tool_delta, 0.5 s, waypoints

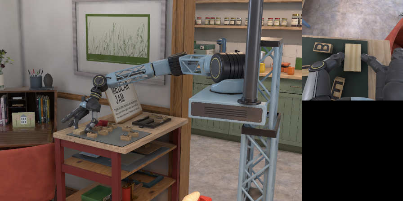R -371 587 2001, -31 81 -49, -85 -2 52, 46, tips 0 -35 176, 30 118 163, 0 34 178, -30 117 163. Base. Camera 616, 0 21 98, 100 -1 0

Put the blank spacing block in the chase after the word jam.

R507476449485499520485t500504499i500501499m500495499r500497502 B500500500
